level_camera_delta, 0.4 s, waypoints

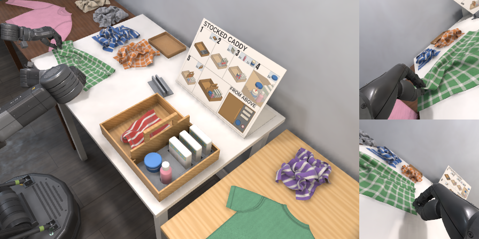R -420 920 999, 34 91 25, 73 -42 53, 0, tips 16 47 121, 26 51 126, 5 49 124, -10 42 60, -21 41 54. L -583 920 1268, 35 90 24, -76 43 -49, 0, tips 13 -36 125, 24 -48 125, 7 -50 127, -10 -43 56, -22 -42 51. Base. Camera 1805, 1 76 65, 100 -1 0

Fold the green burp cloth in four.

R496506496500500499501t500498501i499499499m499502501r500500500l501499501 L496506496500500499500t507458477i493517491m497521487r500500500l500500500
